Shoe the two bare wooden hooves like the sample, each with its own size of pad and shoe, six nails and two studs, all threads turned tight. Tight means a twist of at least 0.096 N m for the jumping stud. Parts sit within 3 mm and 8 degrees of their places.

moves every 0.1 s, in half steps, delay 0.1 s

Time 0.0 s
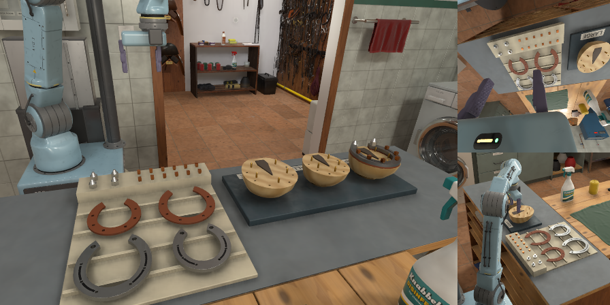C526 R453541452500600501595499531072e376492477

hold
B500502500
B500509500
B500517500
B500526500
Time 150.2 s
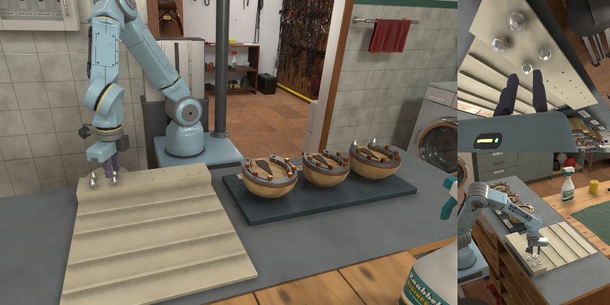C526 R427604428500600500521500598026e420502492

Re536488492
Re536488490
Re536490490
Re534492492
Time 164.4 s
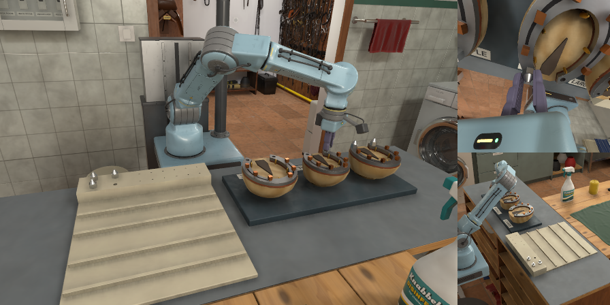C526 R576594455500600502439501421017e496527454

hold
R498504500500524500500
R496506502500550502500
R496508504500576502500e510468536
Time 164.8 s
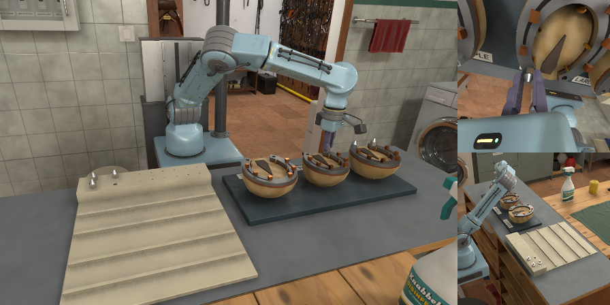C526 R575594455500600502425501434017e496526455

R496510506500598502500e519446567
R496510508498606504500e526448573
R498510506498604504500e521466553
R500510506500606504500
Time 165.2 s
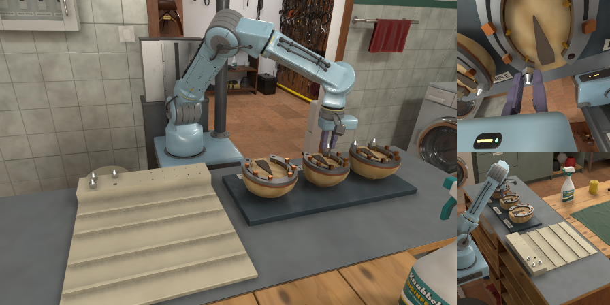C526 R575594457500600502400500503017e499516468

R500510506500606504500
R502510506498604504500
R504510506500606504500
R506510504500608504500
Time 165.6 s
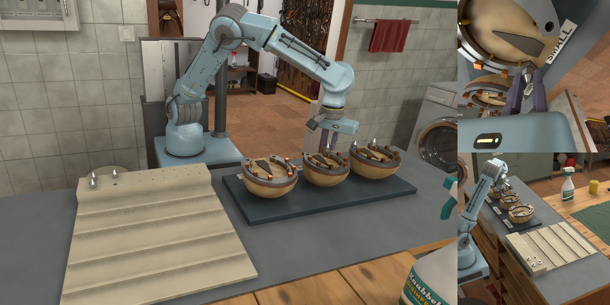C526 R576594458500600502432499574017e502513475

R506510504500610504500
R506510502500612504500
R506510500500610504500
R506510498500610504500
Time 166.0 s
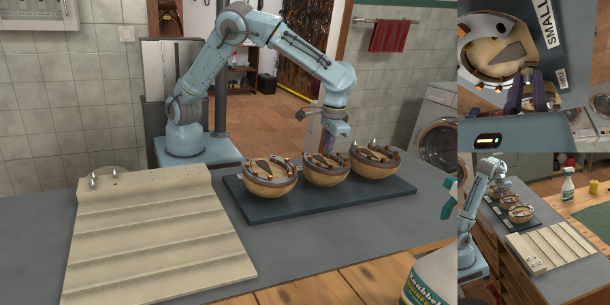C526 R577594459500600502509498600017e506511481

R506510496500608504500
R506510496500610502500
R504510494500612502500
R504510492500612504500
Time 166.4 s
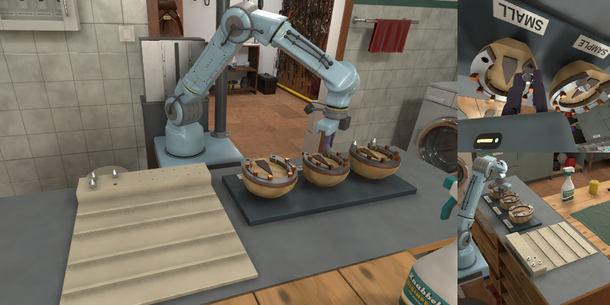C526 R579594458501600502579499561017e510511486

R502510492500612504500
R500510492500612502500
R498510492500610502500
R496510492500610504500e515504513
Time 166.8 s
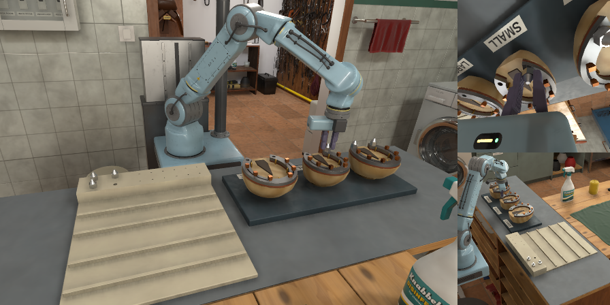C526 R579594456500600502598500482017e514511491

R494510492500608504500
R492508492500612502500
R492508494498612502500
R492508496498608504500
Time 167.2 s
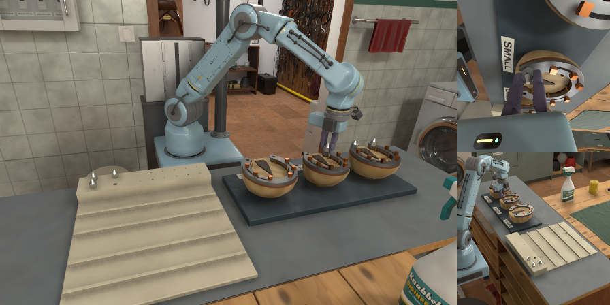C526 R578594455500600502553501415017e516511495

R490508498500608504500
R490508498500610502500
R490506500498610502500
R492504502498594502500
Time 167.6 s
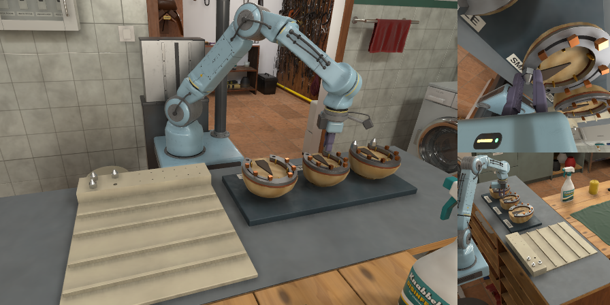C526 R577595455500600502473502404017e519511501

R492504502500570502500
R494502502500544502500
hold
R498502500500504502500
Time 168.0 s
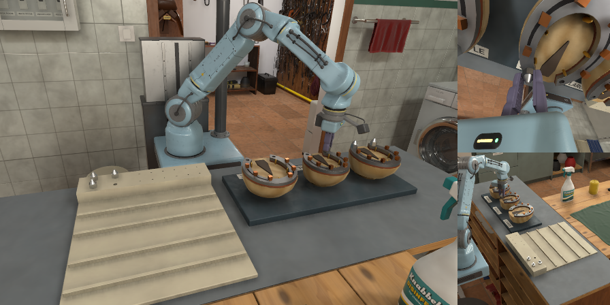C526 R576595455500600502443502418017e521511504

hold
R498502500500500502511
hold
hold
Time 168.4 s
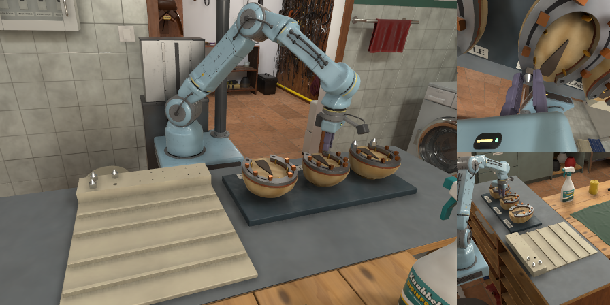C526 R576595455500600502442502418028e521512504

hold
hold
R500500496500484500500
R500500490500460500500
R504498490500432498500
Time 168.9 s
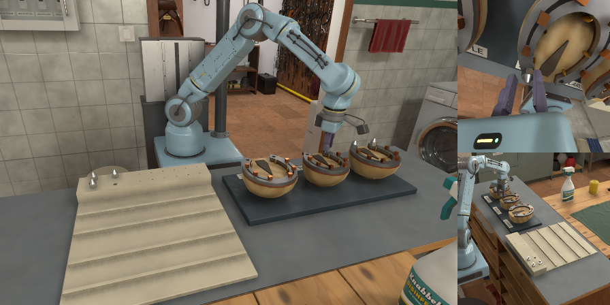C526 R576595454499600502450501413028e521512503

R510498496502408498500
R512500497502394498500
R512502499502390498500
R512500503500392500500
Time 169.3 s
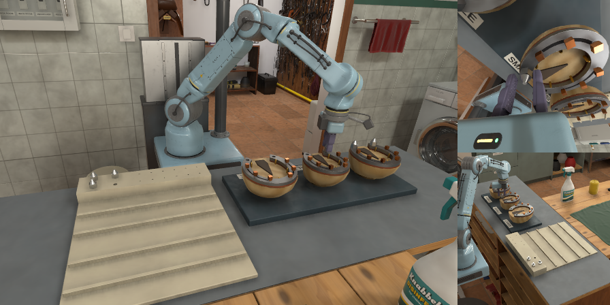C526 R578595453500600502519502402028e518512496

R512500507500390500500
R510500508502388498500
R506500510502390498500
R505500512500392498500
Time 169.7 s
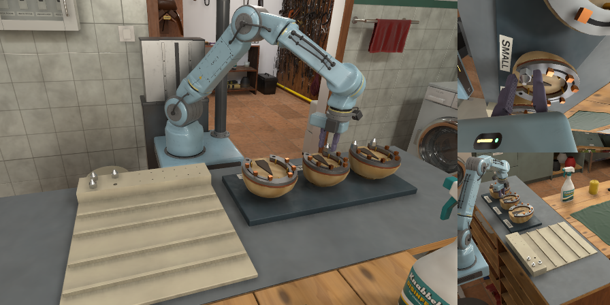C526 R580595455500600502586501449028e516512492

R503500514500392498500
R501500512502392500500
R499500512502390500500
R494500510500390498500
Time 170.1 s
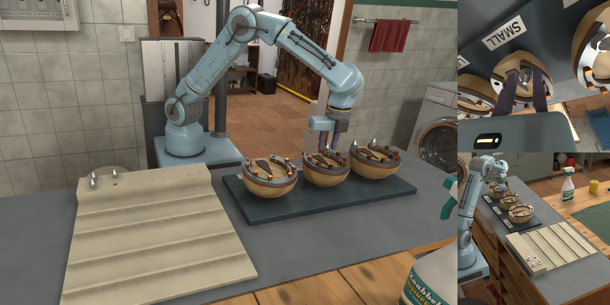C526 R580595458499600502596500529028e512512487

R492500510500392498500e477498475
R490500508500392498500
R490500504502392498500
R488500505502392498500
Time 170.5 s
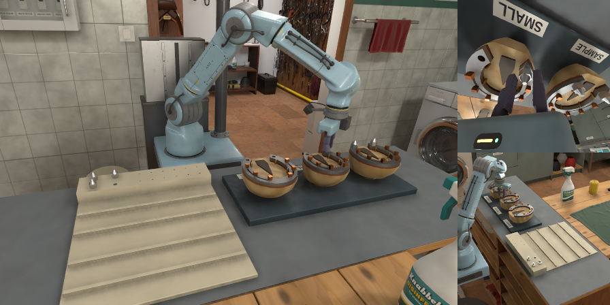C526 R578595460500600502542499591028e507511482

R488502503500392498500
R488500499500392498500
R488500497500396500500
R490500492500394500500
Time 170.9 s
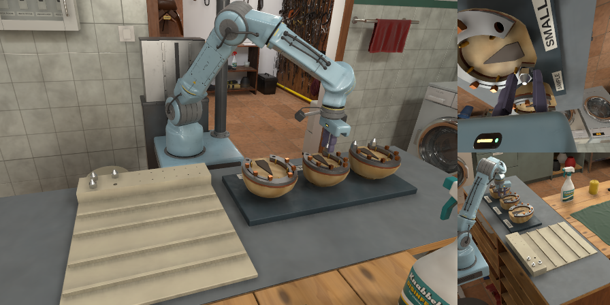C526 R576595460500600502462498593028e503512477

R492500492502396498500
R492500490502396498500
R493500488500394498500
R497500488500396498500
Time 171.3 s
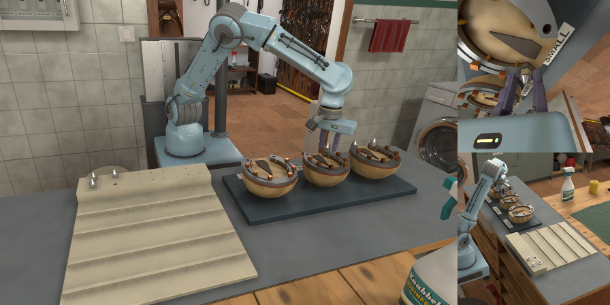C526 R574595458499600502407499538028e500514471

R499500488502398498500e484524459
R502502490502398498500e479544435
R503502488500394498500e478562419
R508500490500398498500e484568425
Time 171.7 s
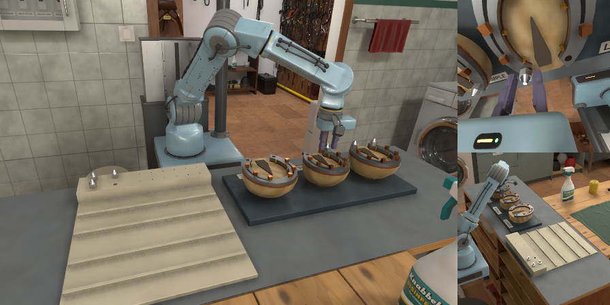C526 R574595456500600502408500461028e496523459

R510498496500418498500e496552450
R510500502500444500472e505526480
R506500504500472500500
hold
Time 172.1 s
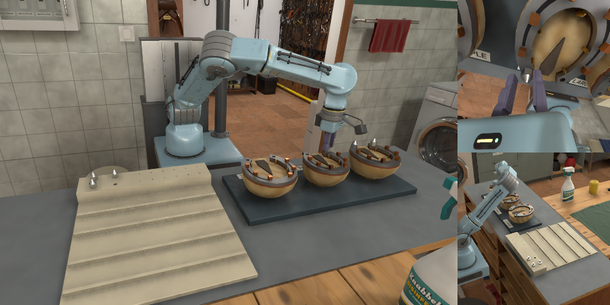C526 R576594455500600502441501419021e495530452

hold
hold
hold
hold
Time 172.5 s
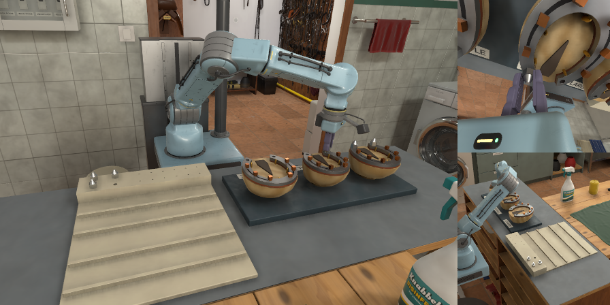C526 R576595455500600502442501419017e495530452

hold
R498502500500522500500
R496504502500550502500
R496508506500578502500e508466534
R496510508500598502500e517442565
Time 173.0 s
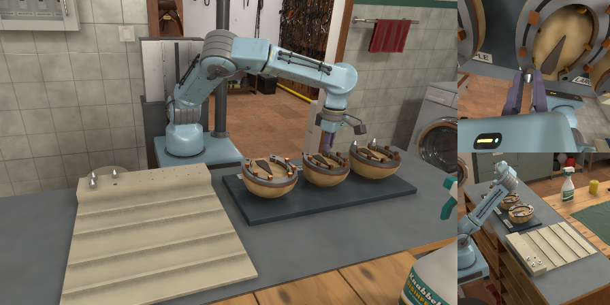C526 R575595455500600502424501436017e496526455

R496510508500606504500e526436581
R498508508500606504500e525454569
R500508508498606504500e520474545
R502508508498604502500e516484531
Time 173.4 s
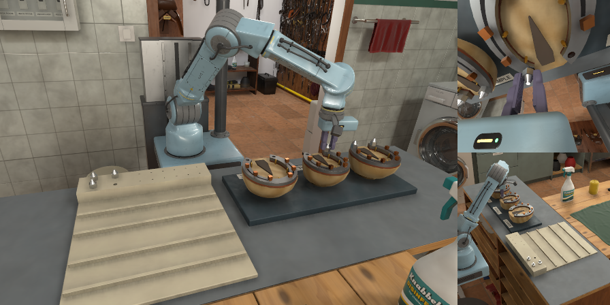C526 R575595457500600502401500510017e500515469

R504508506500604502500
R504508506500606504500
R506508506500606504500
R508508504500606502500
